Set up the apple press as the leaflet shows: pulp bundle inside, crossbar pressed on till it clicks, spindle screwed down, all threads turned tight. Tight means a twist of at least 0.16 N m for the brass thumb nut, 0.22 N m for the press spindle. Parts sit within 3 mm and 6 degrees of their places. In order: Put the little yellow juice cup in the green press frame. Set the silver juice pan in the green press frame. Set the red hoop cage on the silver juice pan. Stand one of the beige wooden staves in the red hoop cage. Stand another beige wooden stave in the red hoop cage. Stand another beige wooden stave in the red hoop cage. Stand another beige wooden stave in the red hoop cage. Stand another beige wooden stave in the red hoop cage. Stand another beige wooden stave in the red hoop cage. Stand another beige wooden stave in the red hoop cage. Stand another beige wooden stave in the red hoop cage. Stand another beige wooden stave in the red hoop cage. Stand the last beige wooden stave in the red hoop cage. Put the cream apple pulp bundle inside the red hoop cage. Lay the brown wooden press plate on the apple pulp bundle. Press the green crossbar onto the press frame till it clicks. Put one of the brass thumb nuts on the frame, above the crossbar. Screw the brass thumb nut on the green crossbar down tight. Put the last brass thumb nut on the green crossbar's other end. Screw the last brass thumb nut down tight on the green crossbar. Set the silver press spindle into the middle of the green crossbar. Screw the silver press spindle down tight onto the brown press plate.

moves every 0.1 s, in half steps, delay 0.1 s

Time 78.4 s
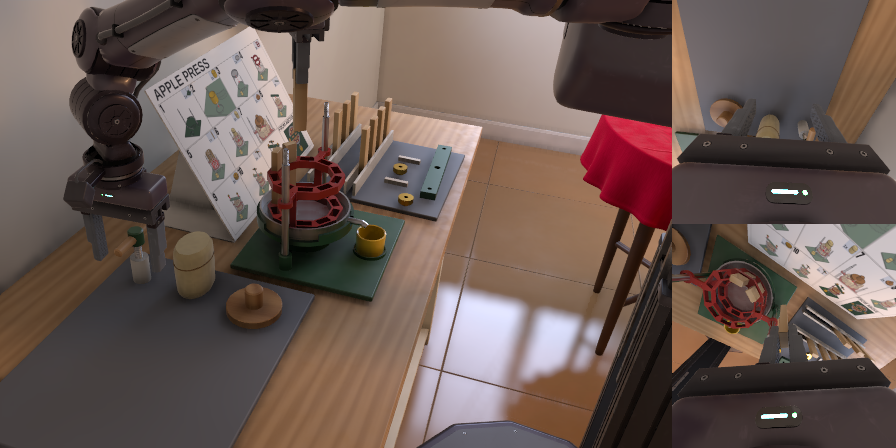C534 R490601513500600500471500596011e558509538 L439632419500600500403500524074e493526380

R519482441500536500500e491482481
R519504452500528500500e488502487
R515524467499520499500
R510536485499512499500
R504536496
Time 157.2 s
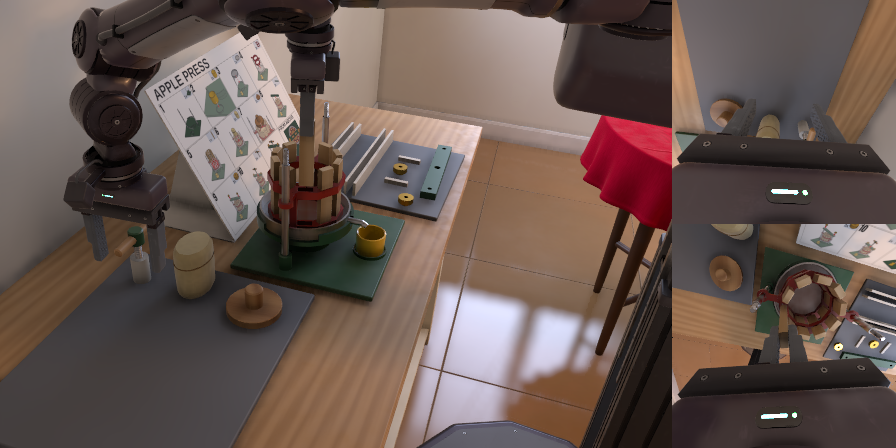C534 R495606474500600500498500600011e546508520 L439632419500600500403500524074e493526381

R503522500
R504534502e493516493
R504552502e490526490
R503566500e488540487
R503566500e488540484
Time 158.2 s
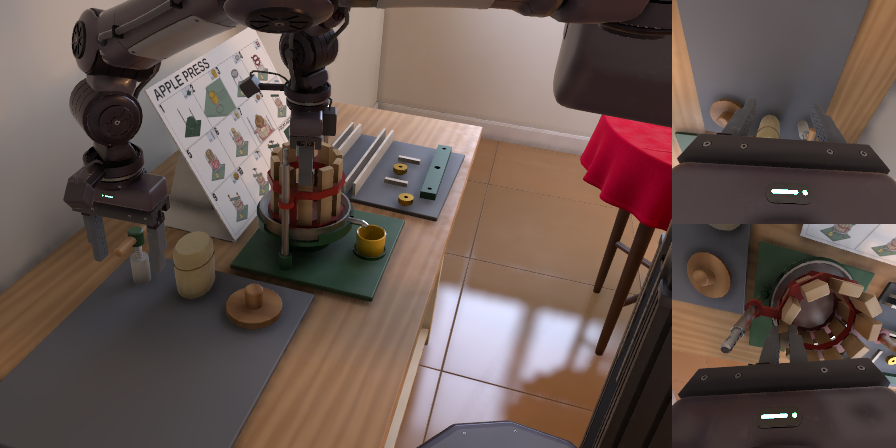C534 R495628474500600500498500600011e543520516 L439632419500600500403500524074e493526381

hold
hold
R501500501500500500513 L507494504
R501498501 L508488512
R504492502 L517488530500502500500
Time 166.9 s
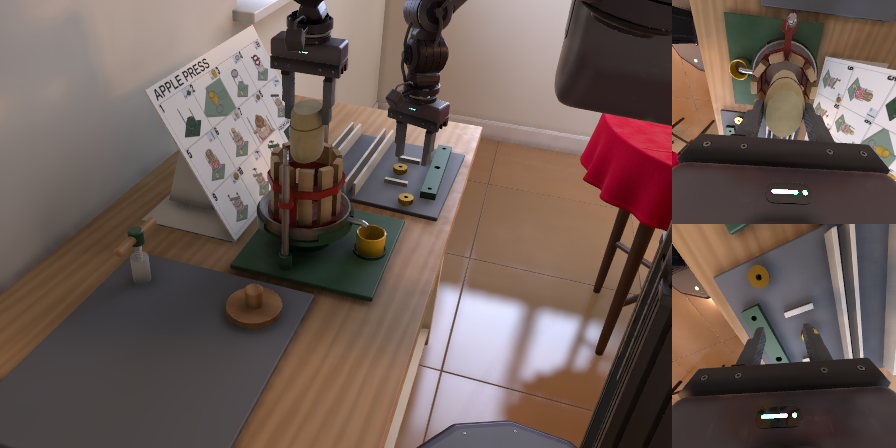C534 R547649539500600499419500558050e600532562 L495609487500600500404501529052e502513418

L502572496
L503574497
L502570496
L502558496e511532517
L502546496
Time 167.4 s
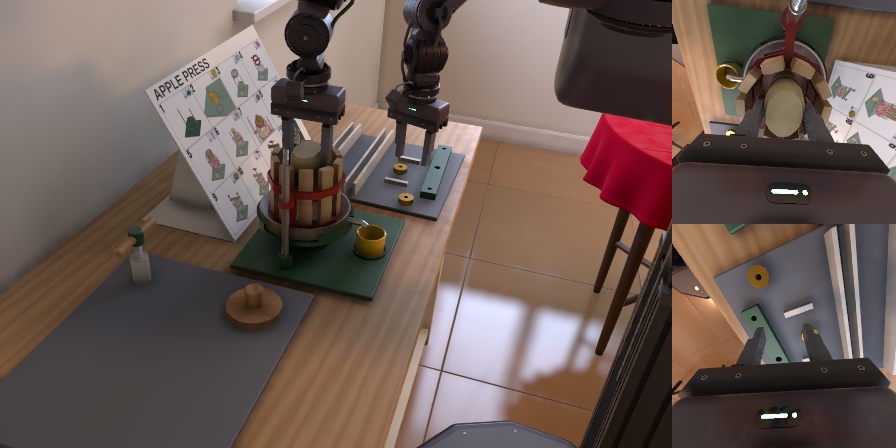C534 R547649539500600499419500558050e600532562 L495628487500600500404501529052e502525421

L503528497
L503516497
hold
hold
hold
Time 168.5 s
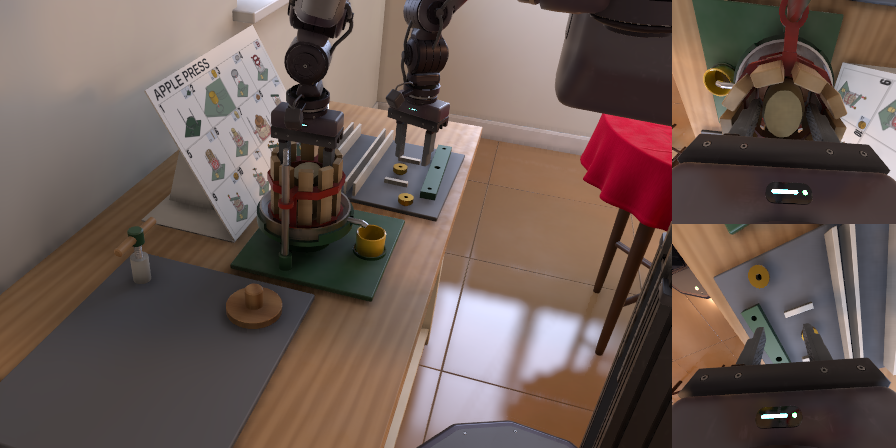C534 R547649539500600499419500558050e600532562 L495637487500600500404500529062e504529423

L503496497
L502490496
L502478496
L503456497
L500436494500500500484
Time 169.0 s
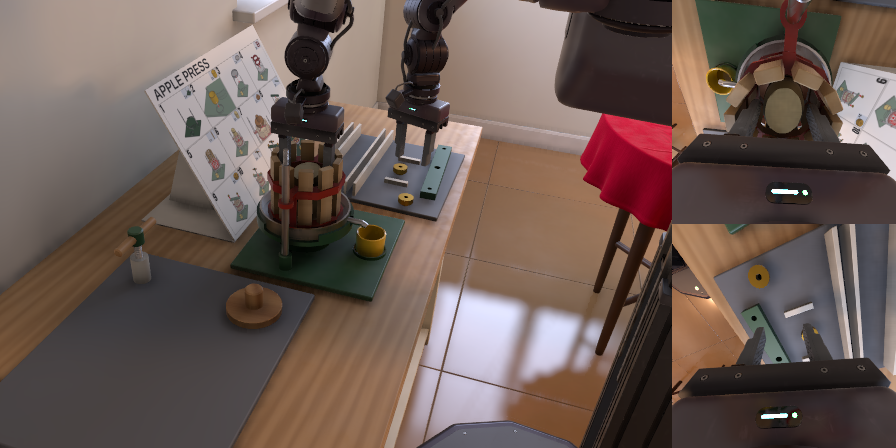C534 R547649539500600499419500558050e600532562 L495633487500600500404500529062e503528422

L496426479
L490432457
L480460431e476466440
L472492409e475480427
L469516400
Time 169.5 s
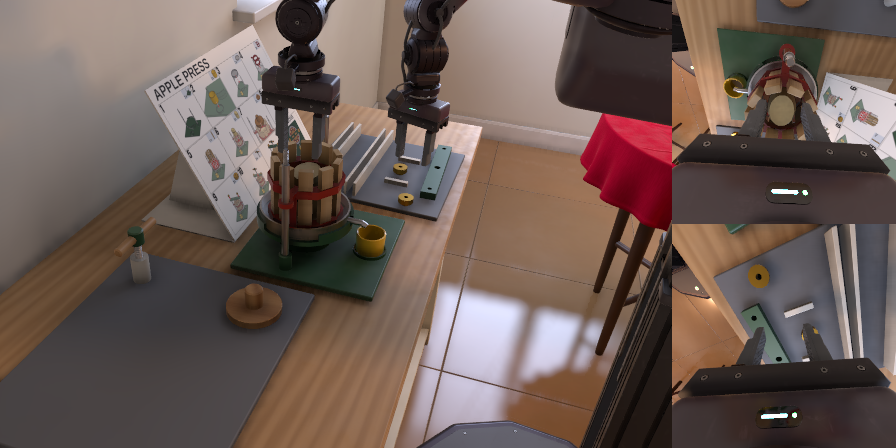C534 R547649539500600499419500558050e600532562 L491619476500600500404500529046e498517411

L469526400
L471534404
L472542409
L474552414e496518449
L476560419e499522458
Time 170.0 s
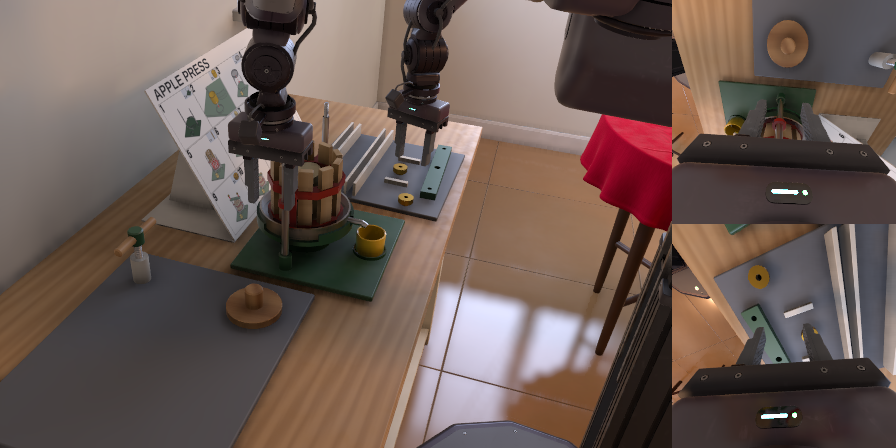C534 R547649538500600499419500558050e600532562 L482628450500600500404500529046e493519389

L480570431e498530472
L483574447e501548480
L490568466e502556490
L496556481e503548500
L499536493
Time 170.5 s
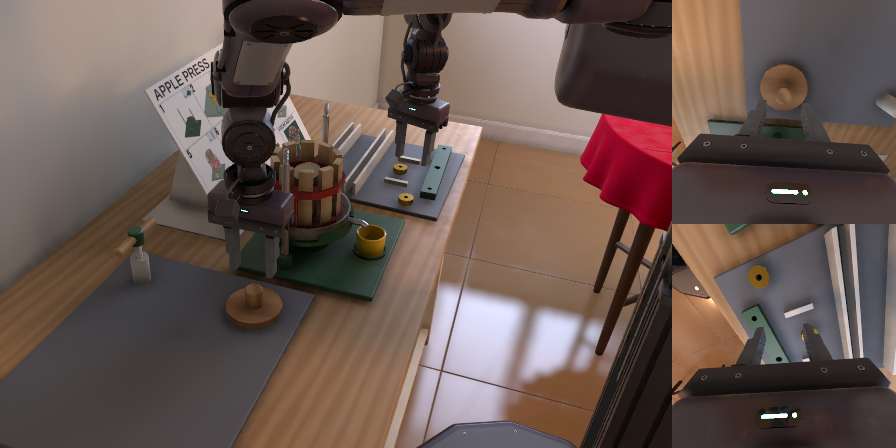C534 R547649538500600499419500558050e600532562 L478647435501600500404501529046e493529380

L501518499
L503506500
hold
hold
hold
hold
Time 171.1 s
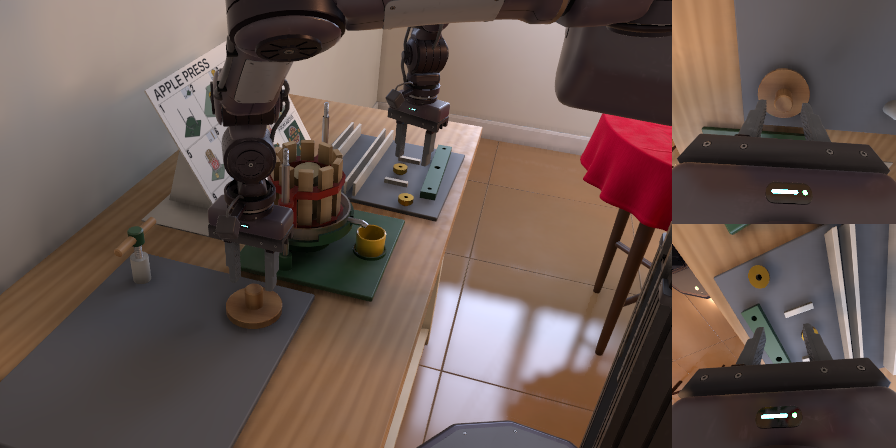C534 R547649538500600499419500558050e600532562 L478651435500600500404501529046e494533381

hold
L501498501
hold
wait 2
L503506497
L503514497e503520503
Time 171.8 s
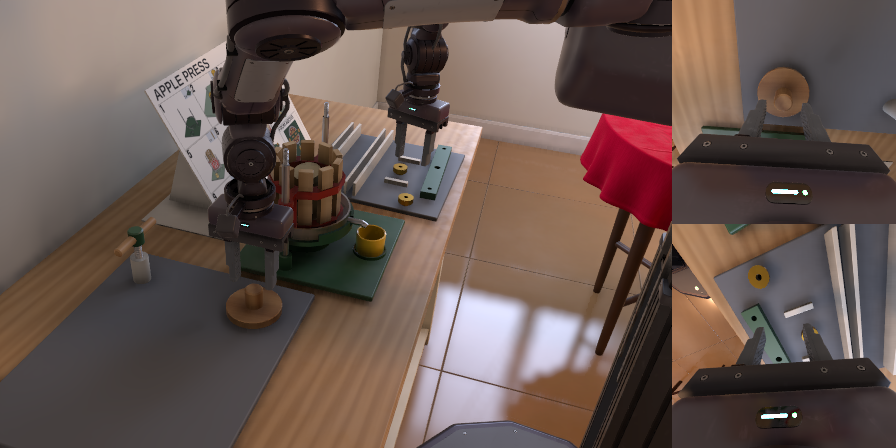C534 R547649538500600499419500558050e600532562 L478651436500600500404501529046e494533381

L502524496e504532502
L500532497
L501526499
L501514499
L502506496
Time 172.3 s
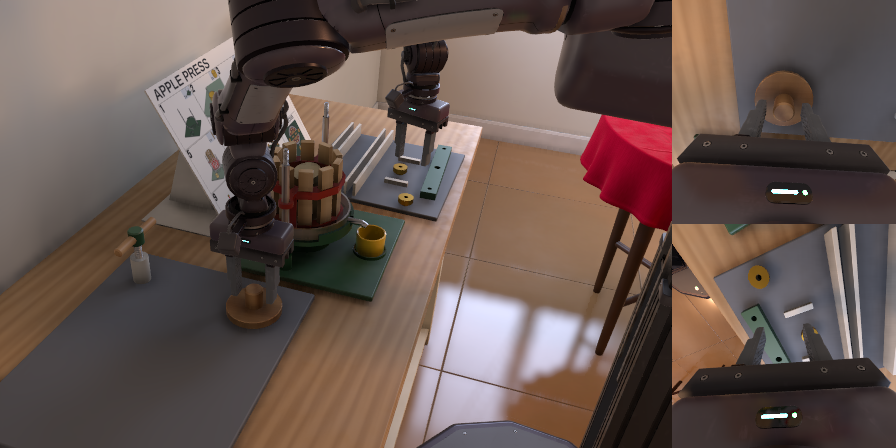C534 R547649538500600499419500558050e600532562 L478658435501600500404501529046e495539382

hold
hold
L501498499500500500477
hold
hold
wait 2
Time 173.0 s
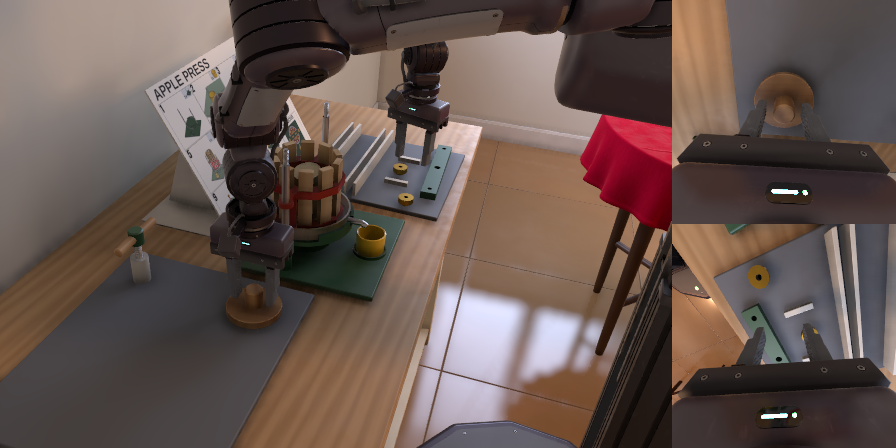C534 R547649539500600499419500558050e600532562 L478659435501600500404501529041e495539382

hold
hold
L501490499501500501495
L501478499
L499454499
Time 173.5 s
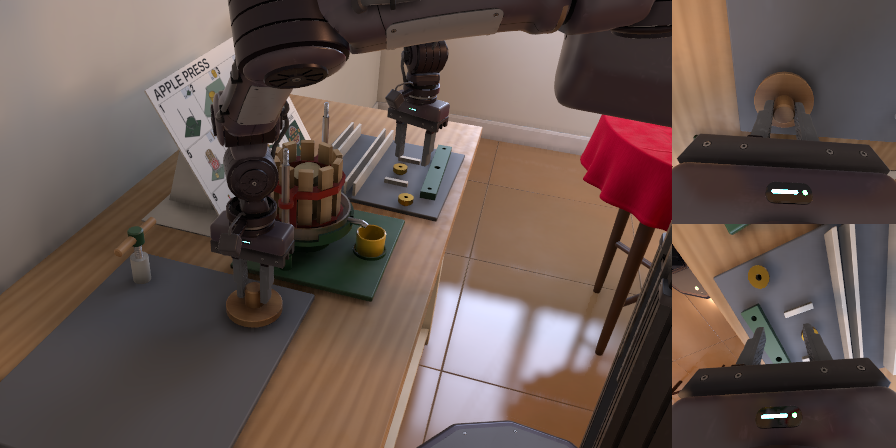C534 R547649539500600499419500558050e600532562 L478657435500600500404500529027e495539382

L497432506
R501498499 L490414518
L482408531
L476410545e493456537
L473416559
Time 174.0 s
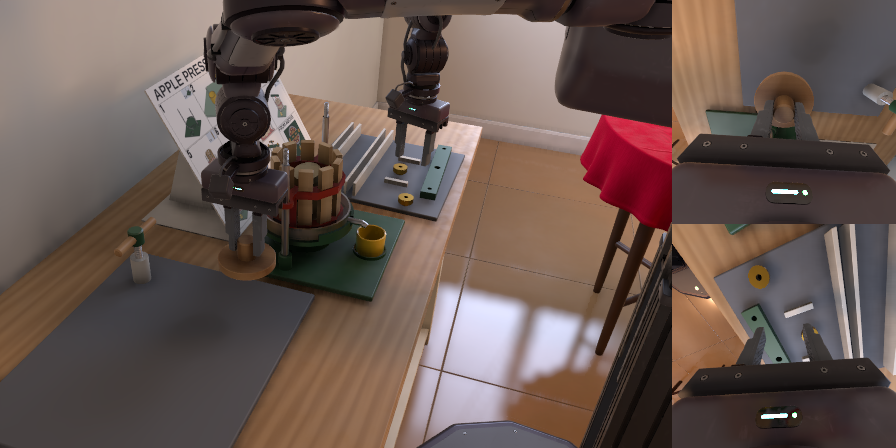C534 R547649538500600500419500558050e600532562 L474637441500600500404500529027e494529379

L474424571
L479432577
L492438585
L507444587
L530452587
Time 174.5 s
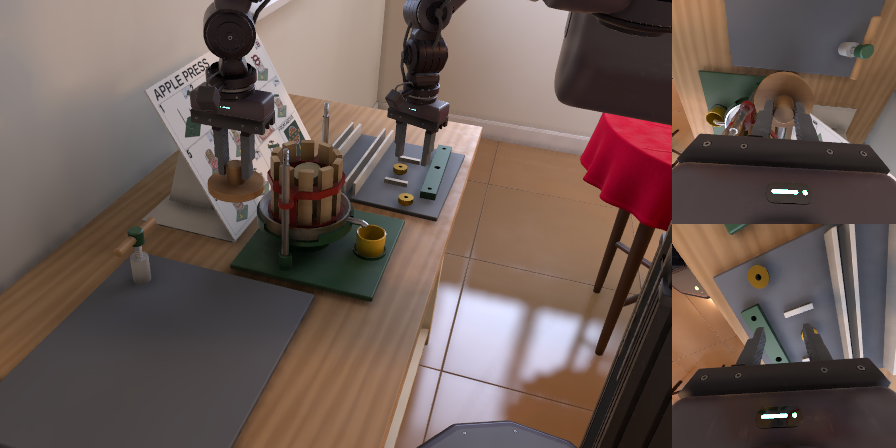C534 R547649539500600499419500558050e599532562 L469617462500600500404500529027e494521396

L550464582e522488576
L566476570e522488564
L577484556e521482552
L578496542e518490543
L567504530
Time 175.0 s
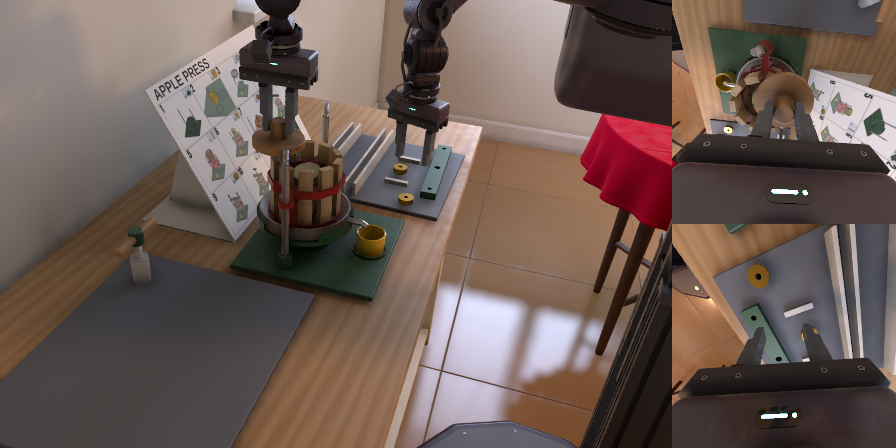C534 R547649539500600499419500558050e600532562 L485610483500600500404500529027e499516413

L549516517
L529520508
L514516500
L504510499
hold
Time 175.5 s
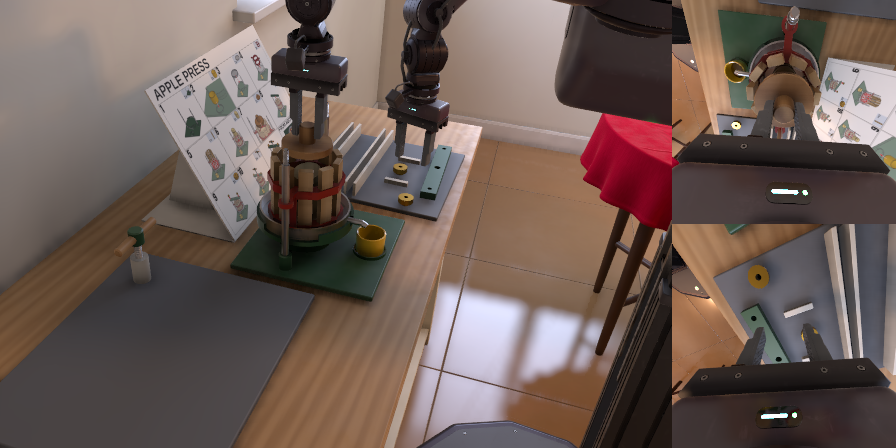C534 R547649539500600499419500558050e599532562 L495614487500600500404500529027e501518418

L502500496
L502498496
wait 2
L500502497
L502508496
L502516496
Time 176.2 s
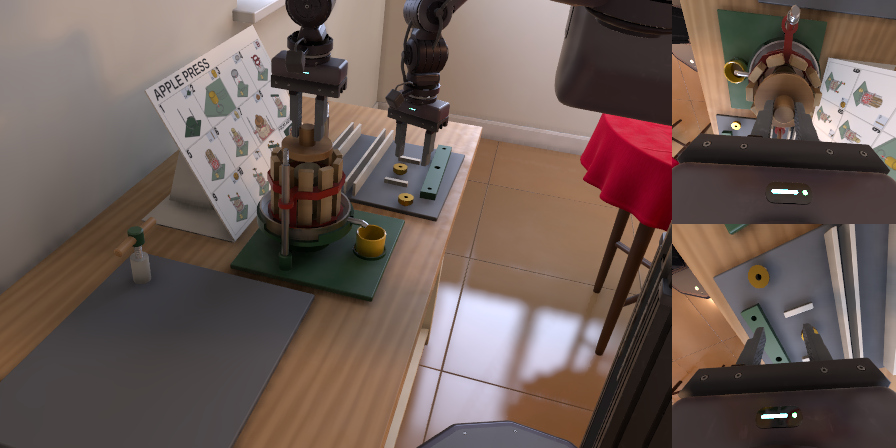C534 R547649539500600499419500558050e600532562 L495615487500600500404500529027e501519418

L502524496
L503530497
L503530497
L500522497500500500500
L500516497
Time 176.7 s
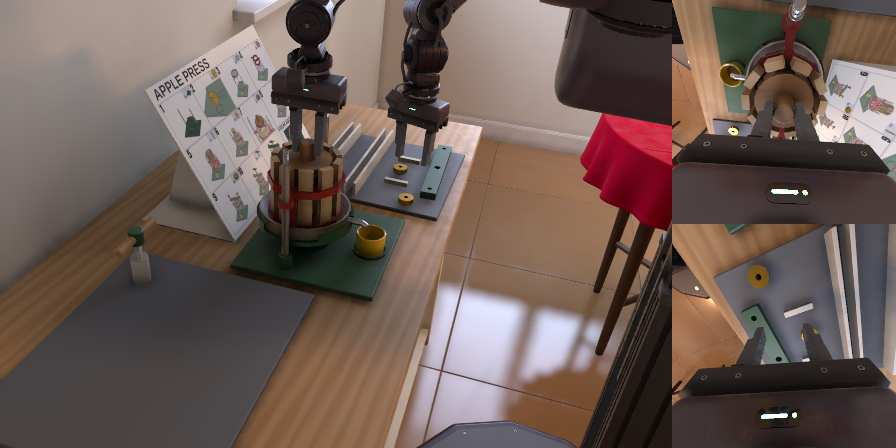C534 R547649539500600499419500558050e600532562 L495622487500600500404500529027e501523419

hold
L502500496
hold
hold
R506494503500496500500 L502500496500500500517
R512490510500494500500 L502498496
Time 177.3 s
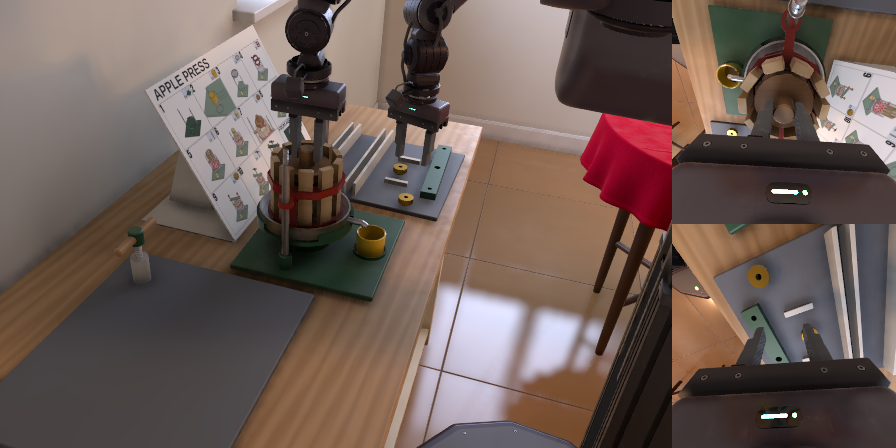C534 R547649539500600499419500558050e600532562 L495625487500600500404500529027e502524419

R527494526503486500500 L502490496
R544504541501476499500 L500478497500500500515
R555516556500470500500 L490460493
R557524561500468500500e557510502 L475448482500498500500
R551530551500472500500 L449458463500496500500
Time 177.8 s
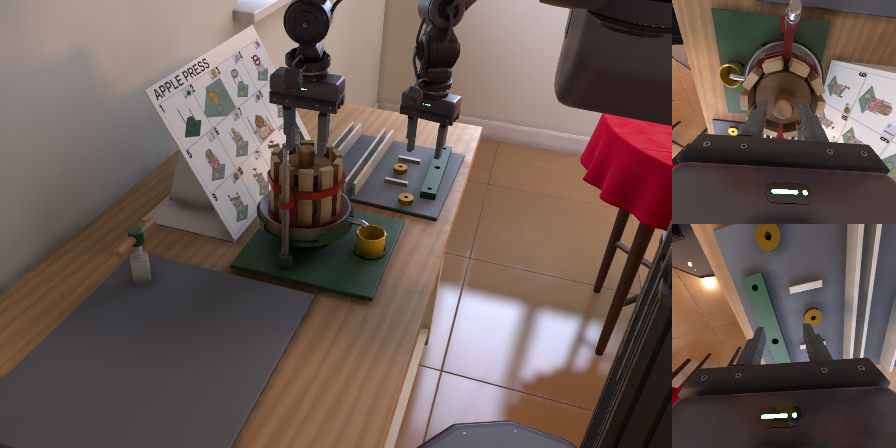C534 R555650548500600500410500543050e609530563 L494620486500600500404500529042e501522418

R540532537500480500500 L424476445500492500500e487480466
R519524518501490501500 L413490434500490500500
R504516504 L413494428501492499500
L419498422500492500500
L426502418500490500500
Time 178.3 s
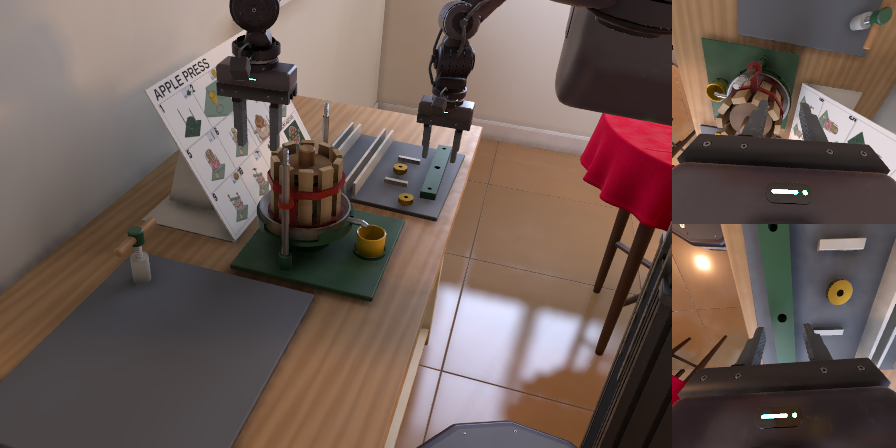C534 R564658557500600500404500528050e615533563 L474614472501600500403501523042e497517406

L436504414500490500500
L442506409499490501500e492502453
L448510404499490501500e493502449
L454512401501490501500e496500446
L462514395500490500500
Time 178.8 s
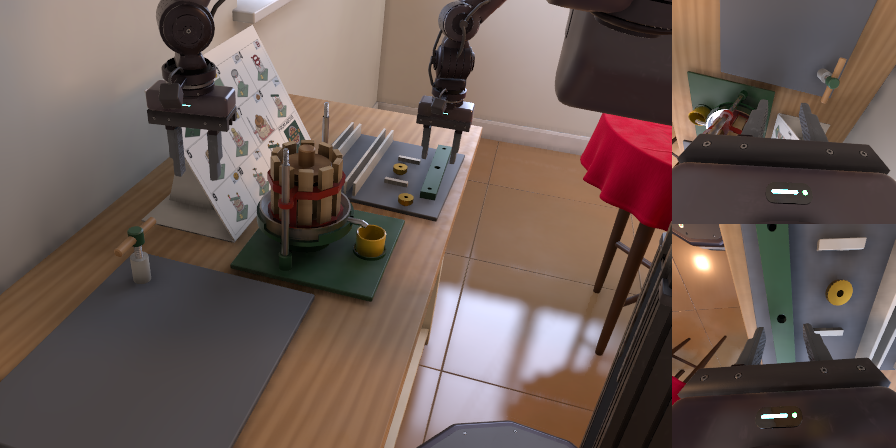C534 R564658557500600500404500528050e615533563 L455615448500600500401501513042e494517391

L471514396500490500500
R501498499 L479516393500490500500
L488520391500490500500
L494522391500492500500
L499526394500492500500
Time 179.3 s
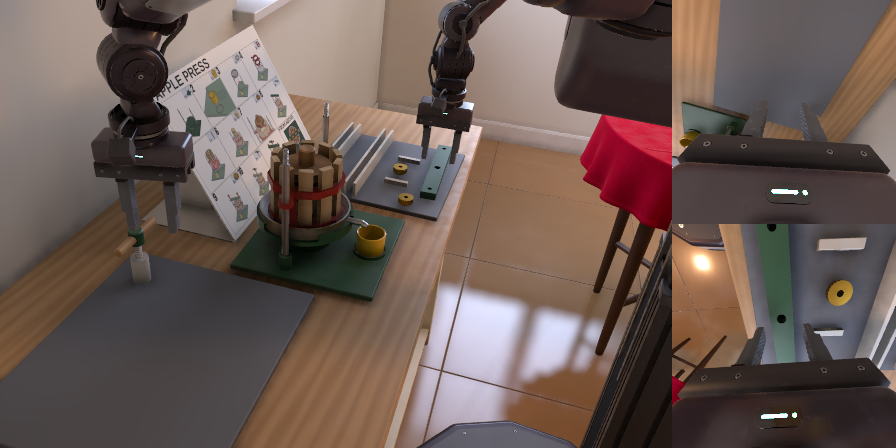C534 R564658557500600500404500528050e615533563 L447620419501600500400501504042e495518371

L504530405499492501500
L507530422499494501500
L504524452
L502516479500498500500
L503508494
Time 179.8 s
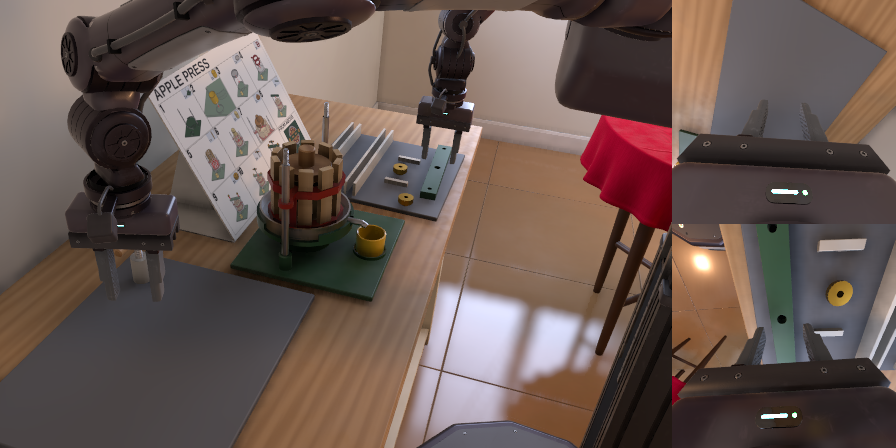C534 R564658557500600500404500528050e615533563 L447628397500600499400500498042e499521357

hold
hold
hold
R503504497
R503510497
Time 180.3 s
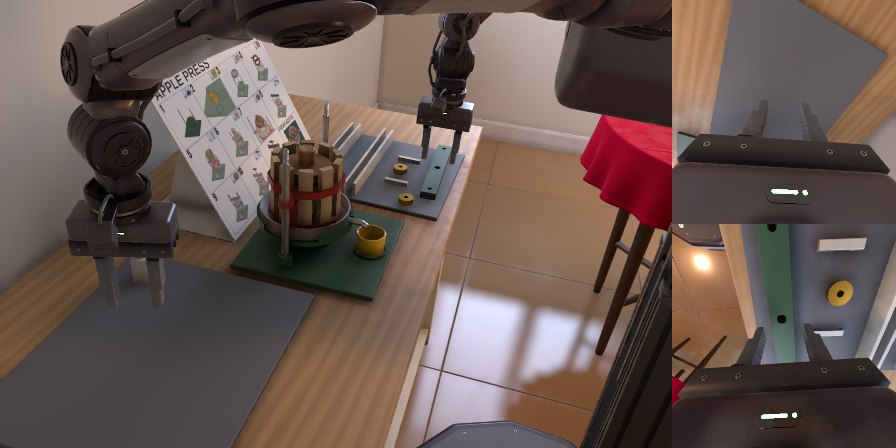C534 R564658557500600500404500528050e615533563 L448629396500600499400500497042e499522357

R503520497
R501524499
R501520499
R504512499
hold
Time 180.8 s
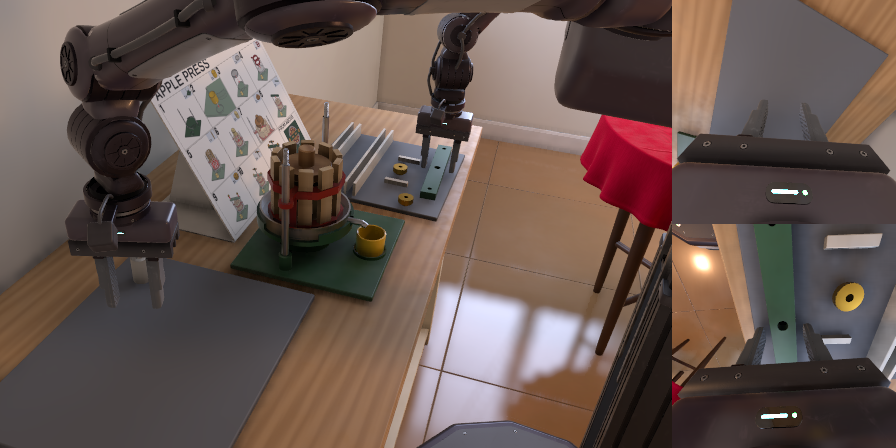C534 R564664557500600500404500528050e612536563 L448629396500600499400500497042e499522357

hold
R501498499500500500471
hold
hold
hold
hold
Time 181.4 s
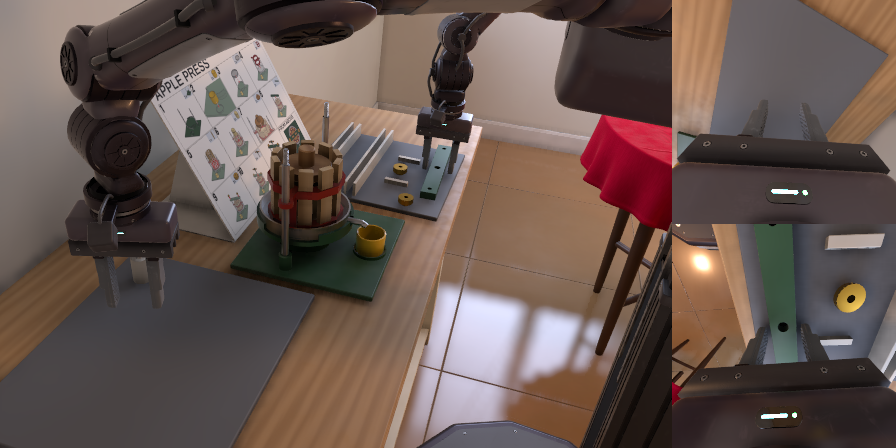C534 R564664557500600500404500528037e612536562 L448629396500600499400500497042e499522357

hold
hold
R501492499
R501480499
R495456491
R488436478
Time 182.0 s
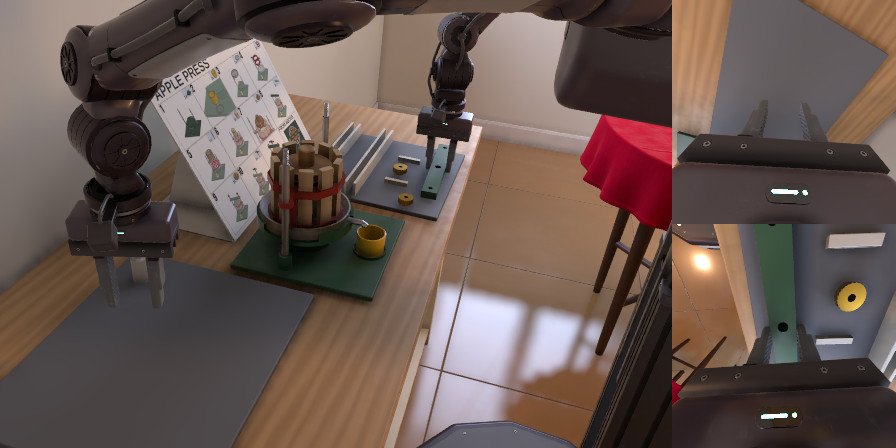C534 R564663557500600500404500528032e613536563 L448629396500600499400500497042e499522357

R481424460
R474422443e496480501
R463426434e477482502
R458432429e463484502
R454436428497500500500
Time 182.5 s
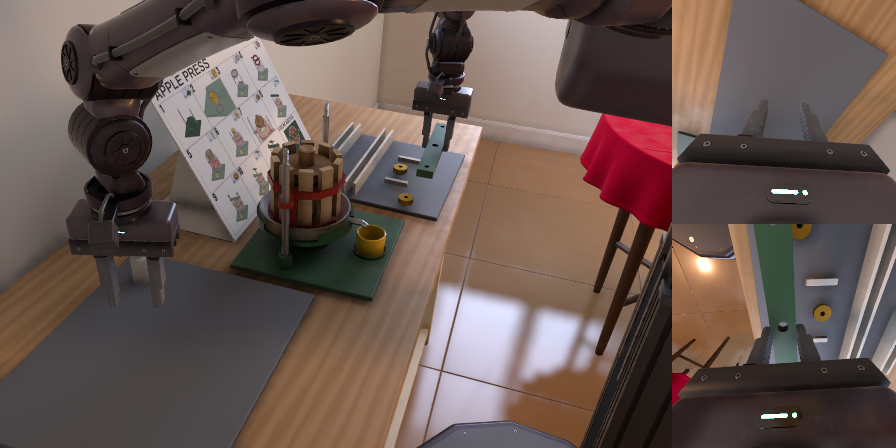C534 R558644545500600500404500528032e615530563 L448629396500600499400500497042e499522357

R453438429
R450438429
R447440429
R443442430
R440444433
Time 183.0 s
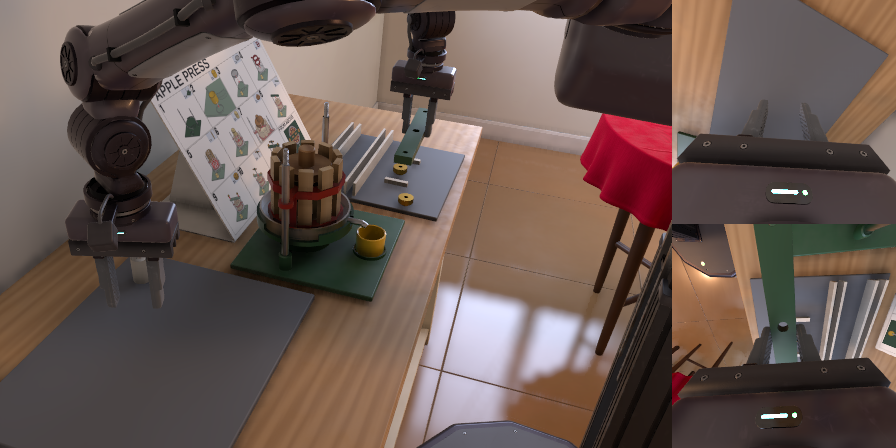C534 R544628526500600500404500529032e600527562 L448629396500600499400500497042e499522357

R440446436499500501500e420482476 L501498499
R438448437e422474472
R433448440e418460462 Le496504507
R430450443497500500500e417446452
R427452445e424450448
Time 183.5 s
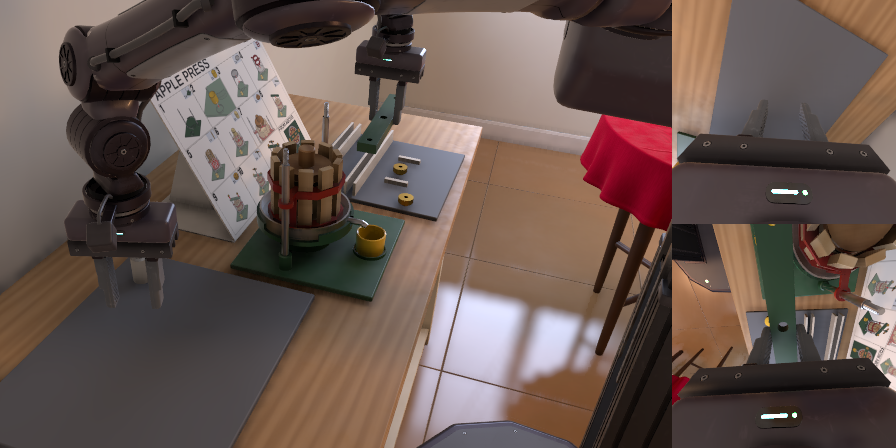C534 R526615509500600499404500529032e578521555 L447629396500600499400500497042e499522356

R425454447497500503500e431452441
R427458451e438462440
R429464460e444484443
R437474465e452494449
R450484473e460502455
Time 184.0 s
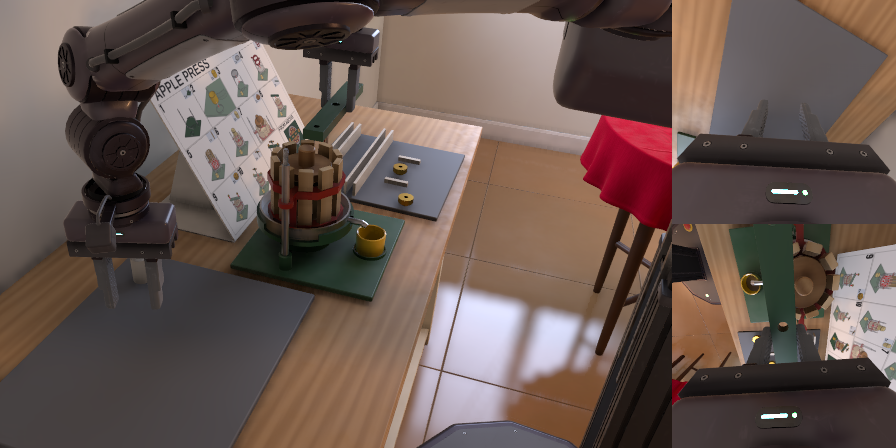C534 R505604494500600498404501529032e559510540 L447629396500600500400500497042e499522356

R465498483e471508467
R480508491e481508477
R494508497e489510488
R503502500e495506494
R504498502e497502497
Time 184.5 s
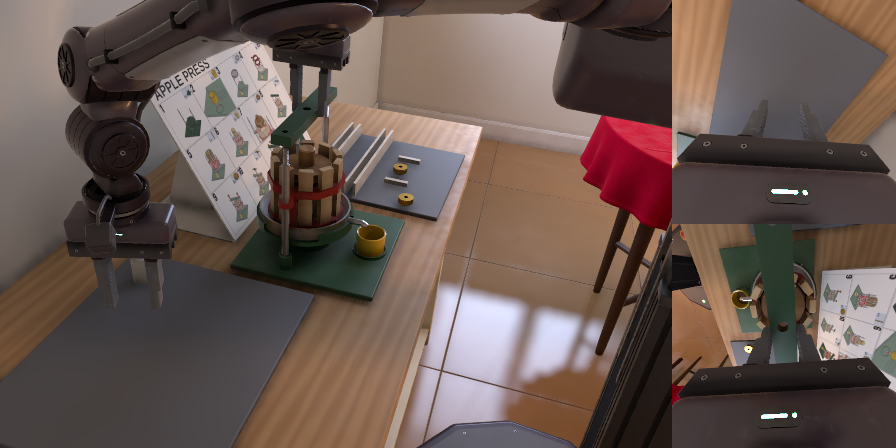C534 R495606490500600498404500529032e553511532 L447629396500600500400500497042e499522356

R504496502e496504496
Re497502497
hold
hold
hold
R506492503
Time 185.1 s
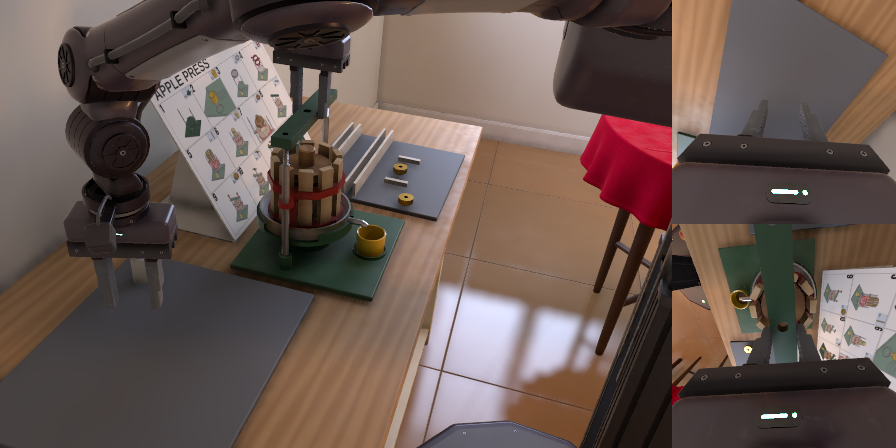C534 R495606490500600498404500529032e553512532 L447630396500600500400500497042e499522356

hold
R506494503
hold
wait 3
R504496499
R504500499
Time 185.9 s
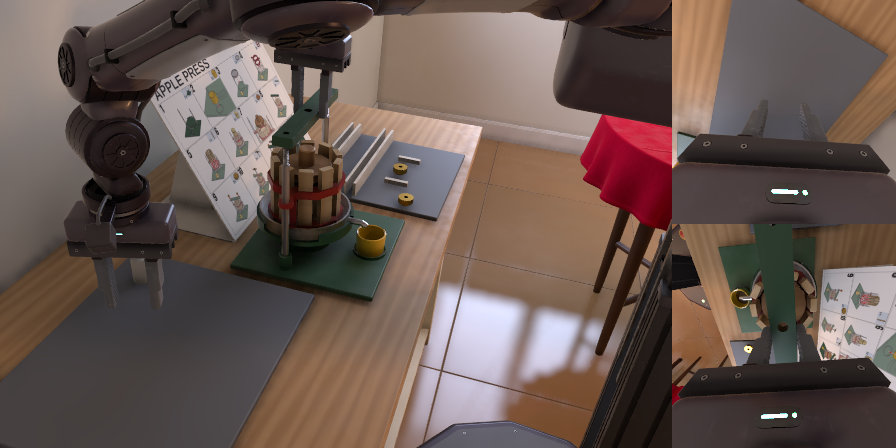C534 R496606490500600498404500529032e553512533 L447629396500600500400500497042e499522356

R503502500
R503502503
R504502502
R506502500499500501500
R506500500
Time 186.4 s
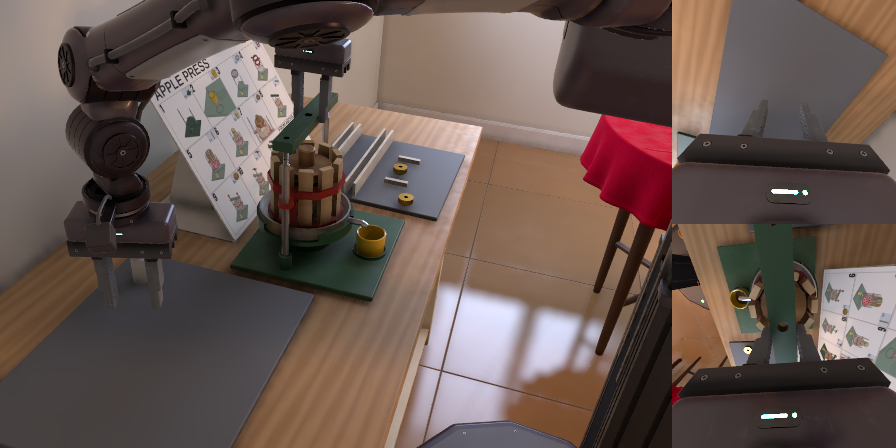C534 R496608490500600498404500529032e553513533 L447629396500600500400500497042e499522356

R503498500
R501496501500502500500
R503498500
R503500500500500500500
R506504500
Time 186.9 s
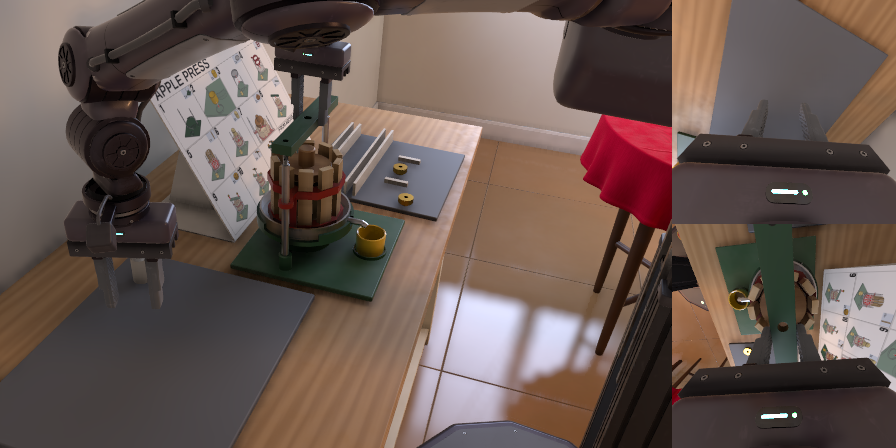C534 R496610490499600498405500530032e553514533 L447629396500600500400500497042e499522356

R506508500503500500500
R504510502
R503508500
R503504500500500500500
R503500500
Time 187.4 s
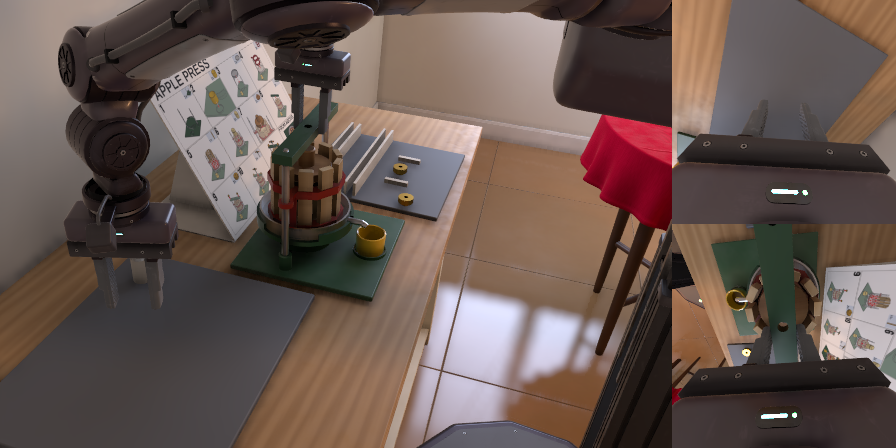C534 R496613490500600500404500530032e552515532 L447630396500600500400500497042e499522356

hold
hold
R504500502
R504504502
R504510502
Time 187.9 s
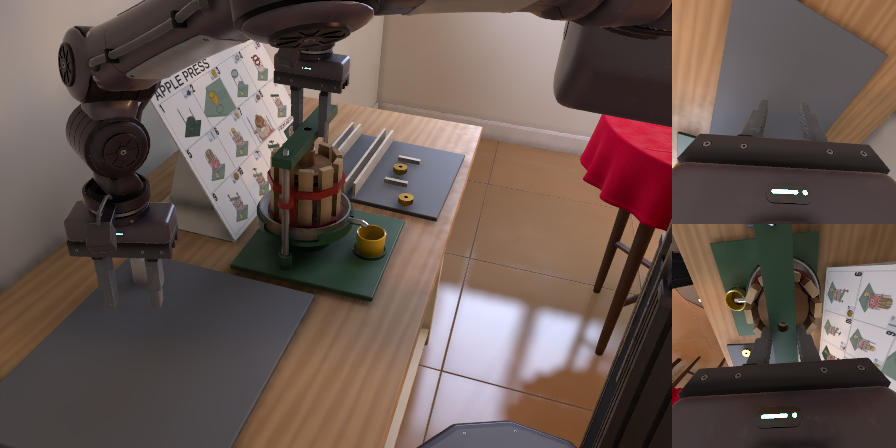C534 R496614490500600500404500530032e551516531 L447629396500600500400500497042e499522356

R504514502
R504518502
R504520502
R504522502
hold
